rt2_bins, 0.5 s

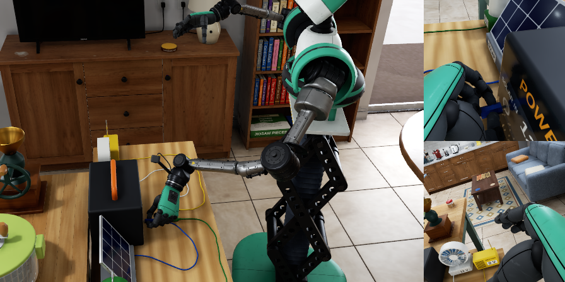R 459 -184 1287, 25 78 -57, 97 -22 12, 96, tips 15 -12 123, 21 106 124, 4 106 125, -13 107 122, -28 104 102. L 530 441 899, 61 16 -77, 26 -97 0, 1, tips 15 -35 105, 18 -58 108, 6 -45 62, -10 -43 56, -22 -41 51. Base. Camera 296 1630 1980, 3 -84 -54, -100 -6 4

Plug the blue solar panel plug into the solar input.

0 128 128 128 128 128 128 0 128 128 128 128 128 128 128 128 128 128 128 128 128 128 128 127 128 127 128 128 128 244 124 146 137 124 110 139 128 128 128 128 128 128 128 128 128 128 128 128
